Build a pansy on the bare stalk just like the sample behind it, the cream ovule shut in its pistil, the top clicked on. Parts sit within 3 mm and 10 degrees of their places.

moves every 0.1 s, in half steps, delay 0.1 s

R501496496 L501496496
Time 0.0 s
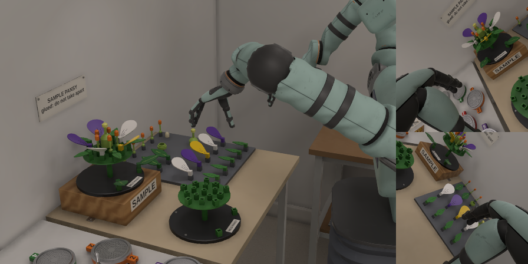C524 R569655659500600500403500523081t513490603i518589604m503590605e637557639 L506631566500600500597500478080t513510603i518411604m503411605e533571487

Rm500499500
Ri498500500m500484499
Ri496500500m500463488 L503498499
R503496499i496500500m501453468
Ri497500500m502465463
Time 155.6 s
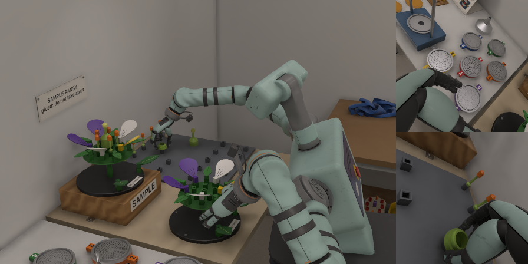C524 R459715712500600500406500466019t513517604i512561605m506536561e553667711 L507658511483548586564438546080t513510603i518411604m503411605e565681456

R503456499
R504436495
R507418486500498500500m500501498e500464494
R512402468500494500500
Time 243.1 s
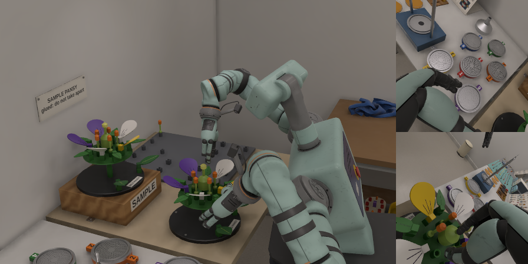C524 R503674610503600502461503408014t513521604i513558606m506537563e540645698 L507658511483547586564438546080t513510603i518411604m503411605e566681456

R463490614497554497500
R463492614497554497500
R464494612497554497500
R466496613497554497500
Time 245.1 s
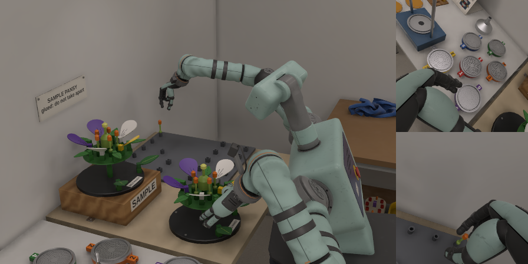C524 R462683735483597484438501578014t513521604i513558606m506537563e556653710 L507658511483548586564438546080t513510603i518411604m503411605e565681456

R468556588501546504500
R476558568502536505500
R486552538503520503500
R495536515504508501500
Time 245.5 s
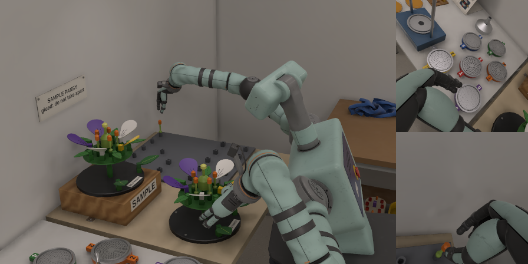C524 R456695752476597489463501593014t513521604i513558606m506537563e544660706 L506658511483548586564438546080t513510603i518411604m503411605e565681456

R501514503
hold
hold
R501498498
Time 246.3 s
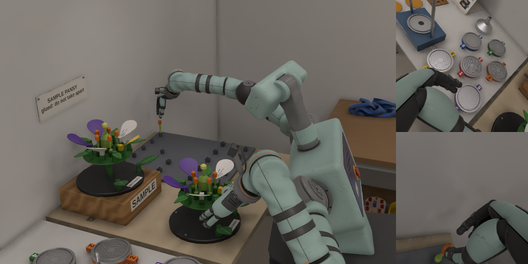C524 R455699753476597491466500594014t513521604i513558606m506537563e543661705 L507658511483548586564438546080t513510603i518411604m503411605e565681456

R504532495
R504534495
R503526497
R503512499
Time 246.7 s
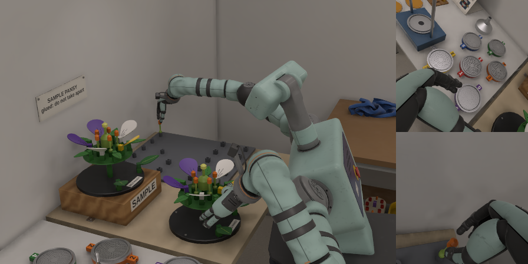C524 R455706753476597492466500594014t513521604i513558606m506537563e544664707 L507658511483548586564438546080t513510603i518411604m503411605e565681456

hold
hold
hold
R503498499
R503498497
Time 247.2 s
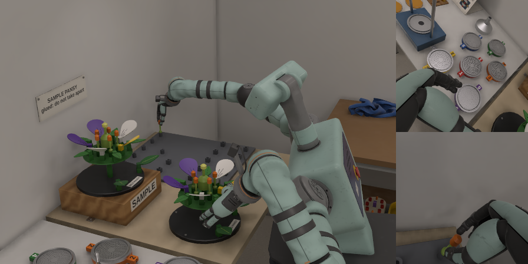C524 R455707753476597491466500594014t513521604i513558606m506537563e544664707 L507658511483548586564438546080t513510603i518411604m503411605e565681456

hold
R503496497
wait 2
Rt500503500i500496500
Rt500505500i500494500
Rt500505500i500493500
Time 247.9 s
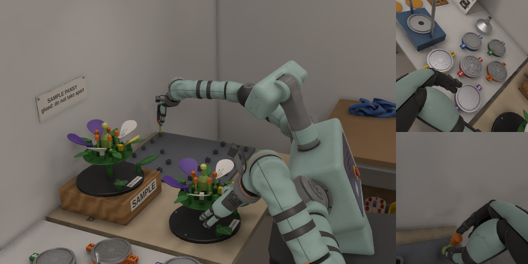C524 R455707753476597491466500594012t513522604i513556606m506537563e544664707 L507658511483548586564438546080t513510603i518411604m503411605e565681456

Rt500504500i501493500
Rt500504500i501493500
Rt500504500
Rt500502499i501496498
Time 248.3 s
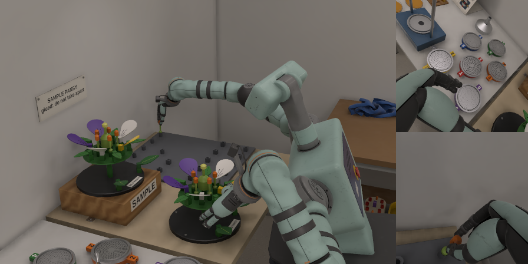C524 R455707753476597491466500594004t513527605i513550606m506537563e544664707 L507658511483548586564438546080t513510603i518411604m503411605e565681456

Rt500504499i501494498m500500498
R503496499i501494498m500500497
R503482497
R503466497m500500497e492484493
R504444495500498500500
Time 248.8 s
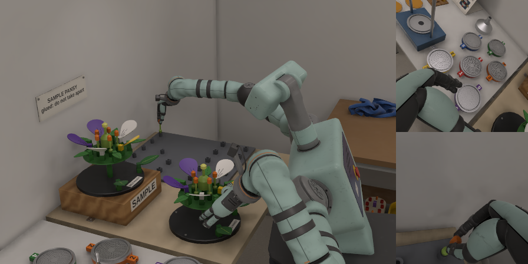C524 R455704752476597491466500594004t513526605i514549606m506537559e544662706 L507658511483548586564438546080t513510603i518411604m503411605e565681456

R506424489
R512410472500492500500
R518402451500484500500
R523410430500478500500
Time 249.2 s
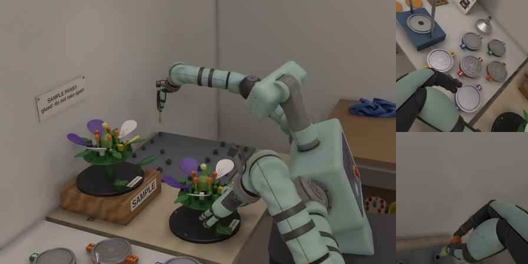C524 R457685746476597490460500592004t513526605i514549606m506537558e549654707 L507658511483548586564438546080t513510603i518411604m503411605e565681456

R529424413498474499500
R533436403498470499500
R532446399498468499500
R532456395498468499500e532478505
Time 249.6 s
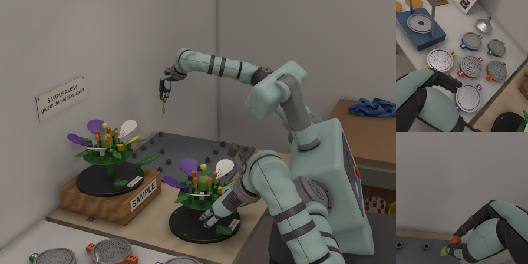C524 R464671726479597485441499581004t513526605i514549606m506537558e559649710 L507658511483548586564438546080t513510603i518411604m503411605e565681456

R532462393498468499500
R536466390498466499500
R536472390498464499500
R534476389499464497500
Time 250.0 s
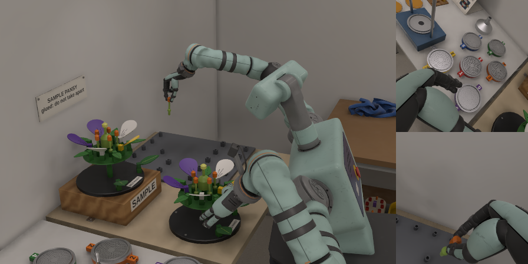C524 R471664702483597481423499563004t513526605i514549606m506537558e566646711 L507658511483548586564438546080t513510603i518411604m503411605e565681456

R534478387499466497500
R534484387498466499500
R534486387498464499500
R535488385496464499500
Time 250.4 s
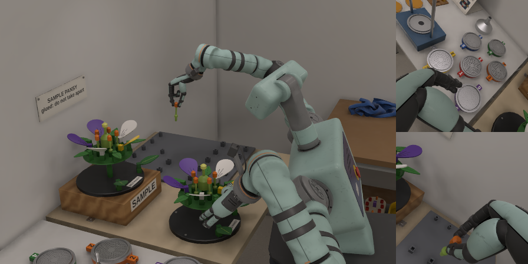C524 R478660677489597478409499541004t513526605i514549606m506537558e567644711 L507658511483548586564438546080t513510603i518411604m503411605e565681456

R535492385496464499500e486486491
R535494385498464499500
R535496385498464499500
R535500385499464497500t501504499i500496499m500500499
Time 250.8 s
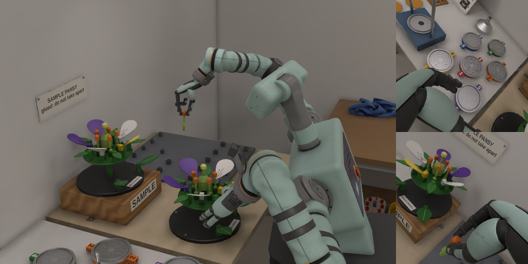C524 R486659651495597475401499516004t513526605i514549606m506537558e563641708 L507658511483548586564438546080t513510603i518411604m503411605e565681456

R535504385499464497500
R535508385498464499500
R534512387498466499500
R534518387498466499500
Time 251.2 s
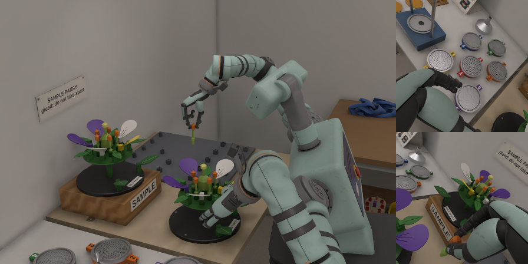C524 R493662626503597476401500489004t513526605i513549606m506537557e552638702 L507658511483548586564438546080t513510603i518411604m503411605e565681456

R534526389496466499500e442494460
R530544405496470499500
R526558422498476499500
R516558457498486499500
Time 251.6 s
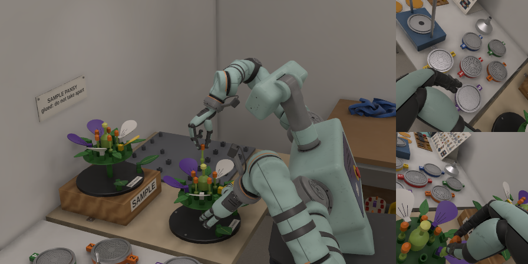C524 R500671605509597477405501468004t513526605i513549606m506537557e541638694 L507658511483548586564438546080t513510603i518411604m503411605e565681456

R507550488
R504528499
hold
R502498501
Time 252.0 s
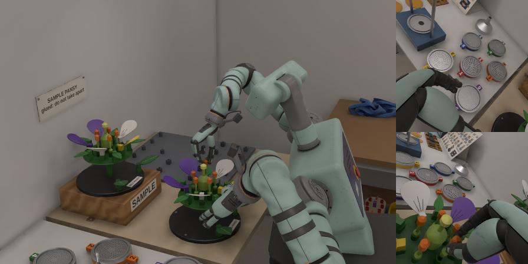C524 R500678603509597476406501466004t513526605i513549606m506537557e538641694 L507658511483548586564438546080t513510603i518411604m503411605e565681456

hold
hold
hold
R501496503
R501496504
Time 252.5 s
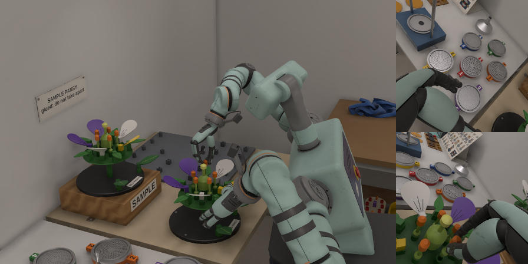C524 R500678603510597476406501466004t513526605i513549606m506537557e538641694 L507658511483548586564438546080t513510603i518411604m503411605e565681456

hold
hold
hold
R502500501501500496500
R500504500503500492500
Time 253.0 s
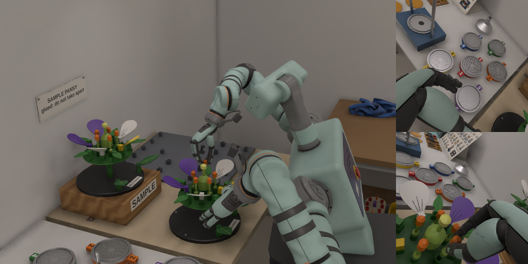C524 R500678604510597476406501466004t513526605i513549606m506537557e538641694 L507658511483548586564438546080t513510603i518411604m503411605e565681456

R500510500
R502512501
R503514503
R503516503
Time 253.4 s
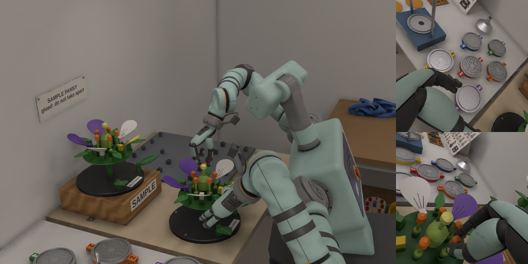C524 R500681603513596477406504466004t513526605i513549606m506537557e537642694 L507658511483548586564438546080t513510603i518411604m503411605e565681456

R504516501
R502514501
R502506501
hold
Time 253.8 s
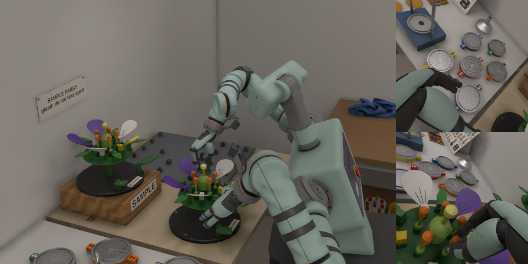C524 R500685604513596477406504466004t513527605i513549606m506537557e536644694 L507658511483548586564438546080t513510603i518411604m503411605e565681456

hold
Ri500497499
Rt500501500i500499500
Rt500499500i500501500
Rt500498500i500501500
Rt500498500i500502500
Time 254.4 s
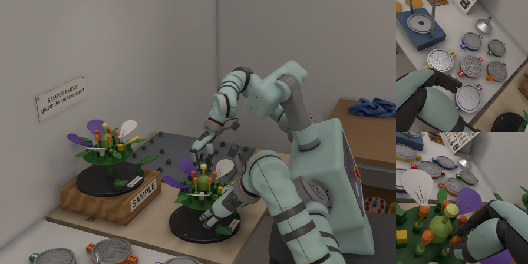C524 R500685603513596477406504466006t513525605i513550606m506537557e536644694 L507658511483548586564438546080t513510603i518411604m503411605e565681456

Rt500497500i499503500
Rt500495500i499507500m500500501
Ri500507499m500500502
Rt500498500
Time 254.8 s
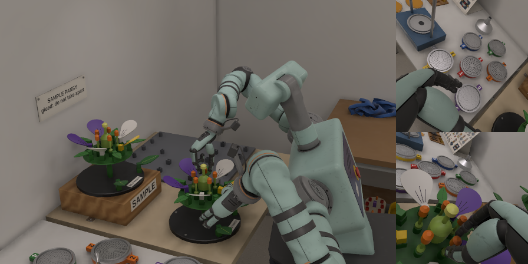C524 R500685603513596477406504466013t513521605i513556606m506537558e536644694 L507658511483548586564438546080t513510603i518411604m503411605e565681456

Rm499500502
Ri500501500
Rm500500502
Rm500500502
hold
R502494501
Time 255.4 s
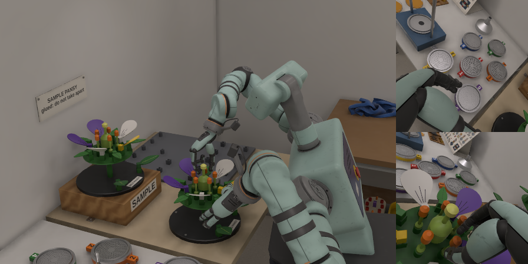C524 R500685603513596477406504466015t513520605i513558605m505537561e536644694 L507658511483548586564438546080t513510603i518411604m503411605e565681456

R502476501m500500501
R502454501
R501424503500498500500
R500400506502492501500
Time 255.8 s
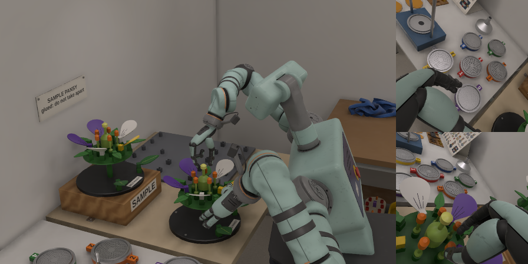C524 R500675604513596477406504465015t513520605i513558605m505537562e538639693 L507658511483548586564438546080t513510603i518411604m503411605e565681456

R491390514507474505500
R482394521510454508500
R473418528512440513500
R469444531514434516500
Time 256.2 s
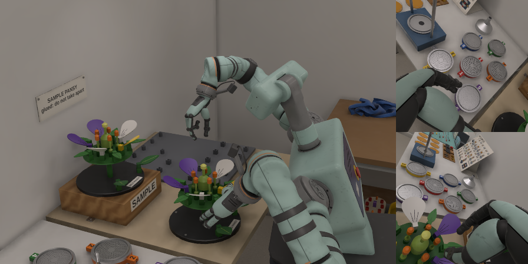C524 R495654608513599488422503438015t513520605i513558605m505537562e538636690 L507658511483548586564438546080t513510603i518411604m503411605e565681456

R471464534511432517500
R476476532508436518500
R482486525507450517500
R487494519504464512500
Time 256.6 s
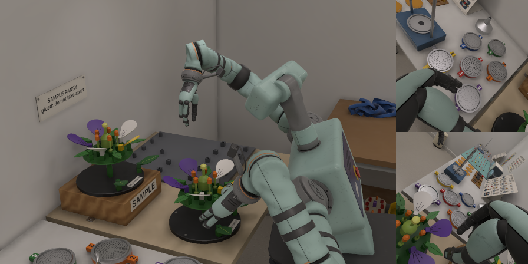C524 R489648615502600499461500408015t513520605i513558605m505537562e532641688 L507658511483548586564438546080t513510603i518411604m503411605e565681456

R494498511502482505500
hold
R504496501
R504496501500500500500
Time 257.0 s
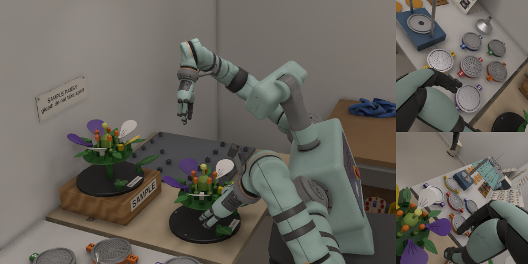C524 R488648616501600500465500406015t513520605i513558605m505537562e531642688 L507658511483548586564438546080t513510603i518411604m503411605e565681456

hold
hold
hold
hold
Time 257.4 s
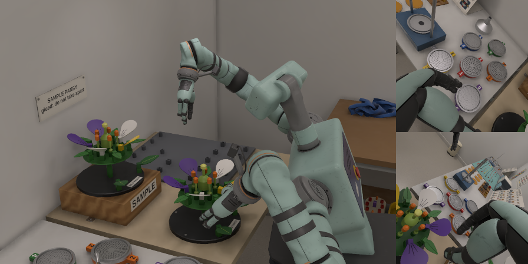C524 R488648616501600500466500406015t513520605i513558605m505537562e531642688 L507658511483548586564438546080t513510603i518411604m503411605e565681456

hold
hold
hold
hold
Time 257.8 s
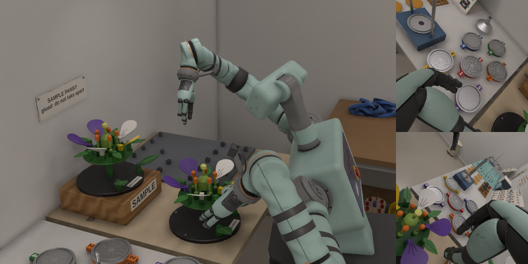C524 R488648616501600500466500406015t513520605i513558605m505537562e531642688 L507658511483548586564438546080t513510603i518411604m503411605e565681456

done
